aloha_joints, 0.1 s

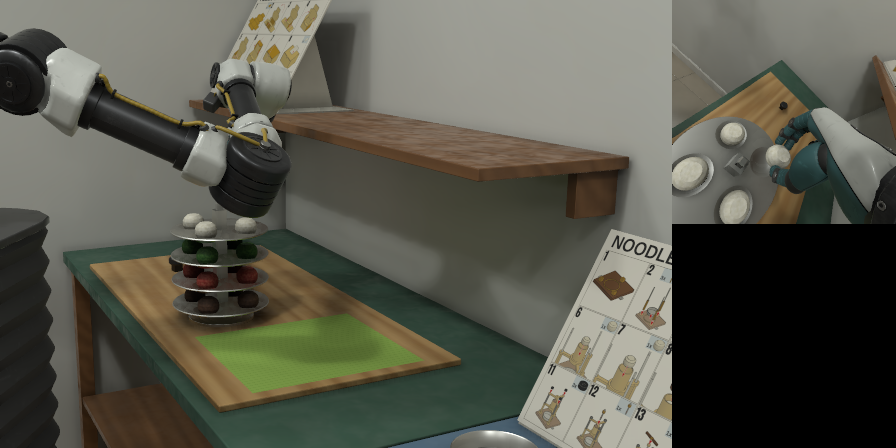R joints 16 62 115 83 -80 -19, 442 -353 247, 0 0 -100, 70 71 0, 28, tips 15 24 124, 24 67 125, 7 68 125, -10 41 58, -22 41 52. Torso joints 388. Base. Camera -1133 -776 540, 97 14 -22, 14 -99 1
[0.272, 1.079, 2.015, 1.447, -1.398, -0.332, 0.29, 0.015, 0.024, 0.124, 0.024, 0.067, 0.125, 0.007, 0.068, 0.125, -0.010, 0.041, 0.058, -0.022, 0.041, 0.052, 0.388, 0.000, 0.000, 0.000]

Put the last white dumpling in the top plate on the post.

[0.266, 1.070, 2.013, 1.437, -1.396, -0.337, 0.14, 0.016, 0.030, 0.123, 0.024, 0.063, 0.125, 0.007, 0.065, 0.124, -0.010, 0.042, 0.058, -0.021, 0.041, 0.052, 0.388, 0.000, 0.000, 0.000]
